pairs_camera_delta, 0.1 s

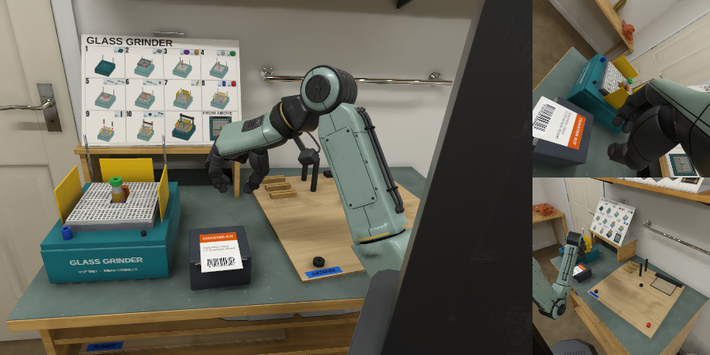R -59 13 678, -14 69 71, -98 -21 1, 28, tips 19 33 148, 31 80 150, 9 80 150, -13 48 80. Base. Camera 509, 5 -90 -44

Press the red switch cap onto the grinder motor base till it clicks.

position x=+59 y=+4 z=+16 rotation rx=-1.9 ry=+6.9 rz=+3.9 grip=-1 thumb thumb_x=+0 thumb_y=+0 thumb_z=+0 index index_x=+0 index_y=+0 index_z=+0 middle middle_x=+0 middle_y=+0 middle_z=+0 ring ring_x=+0 ring_y=+0 ring_z=+0 | base forward=+0 left=+0 turn_left=+0.0
